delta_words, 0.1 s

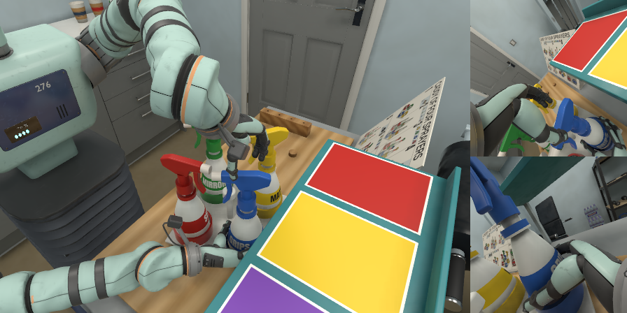R 17 534 352, 56 24 79, 82 0 -58, 81, tips 12 -11 103, 20 89 104, 6 90 105. L 15 324 354, 0 100 0, -65 0 -76, 55, tips 13 -6 104, 20 -73 106, 5 -73 105. Base. Camera 607, -1 66 76, 100 2 0

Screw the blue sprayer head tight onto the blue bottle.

R right 3 away 5t500500500i500500500m500500500 L down 4t500500500i500500500m500500500 B500500500
